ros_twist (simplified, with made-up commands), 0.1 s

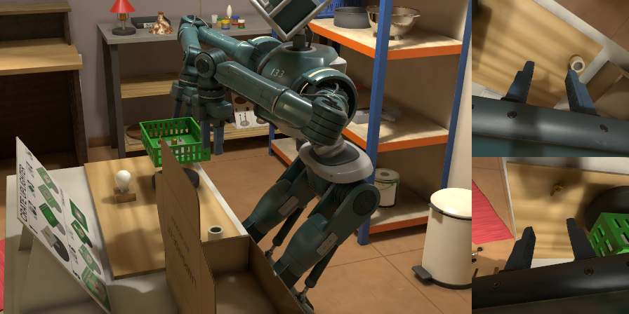R 354 -166 880, 30 10 -95, -32 95 0, 44. L 382 270 971, 0 -1 -100, -27 96 -1, 44. Base. Camera 783 1568 1522, -31 -87 -39, -94 34 0

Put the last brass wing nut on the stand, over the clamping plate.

right_twist: {linear: {x: -0.018, y: 0.034, z: -0.181}, angular: {x: 0.04, y: -0.11, z: 1.12}}
right_gripper: {position: 0.044}
left_twist: {linear: {x: 0.000, y: 0.000, z: 0.000}, angular: {x: 0.00, y: 0.00, z: 0.00}}
left_gripper: {position: 0.044}
cmd_vel: {linear: {x: 0.000, y: 0.000}, angular: {z: 0.00}}
